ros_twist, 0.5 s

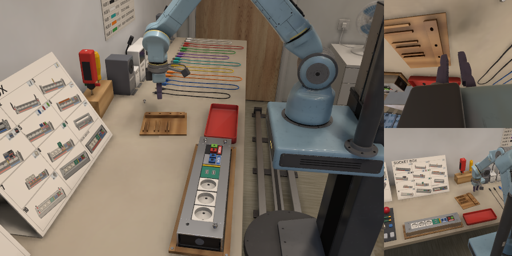R 565 6 925, 0 0 -100, 25 -97 0, 18. Base. Camera 331 1052 1405, 10 -86 -50, -99 -12 1

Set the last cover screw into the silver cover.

twist: {linear: {x: 0.139, y: -0.135, z: -0.062}, angular: {x: 0.00, y: 0.01, z: -0.45}}
gripper: {position: 0.018}
cmd_vel: {linear: {x: 0.000, y: 0.000}, angular: {z: 0.000}}
